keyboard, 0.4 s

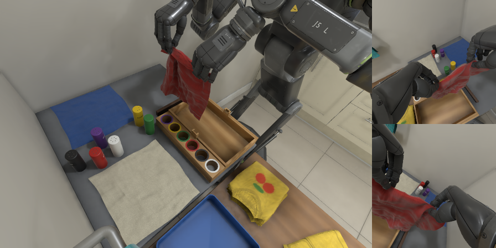R -24 317 543, -9 98 -15, -75 -17 -64, 0, tips 17 40 124, 23 51 126, 8 50 126, -13 47 122, -27 49 109. L 70 316 444, -9 94 34, 80 -14 59, 0, tips 17 -45 122, 22 -57 126, 4 -51 124, -12 -48 122, -28 -50 109. Base. Camera 608, 6 78 62, 100 -8 0

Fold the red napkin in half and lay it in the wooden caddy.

-
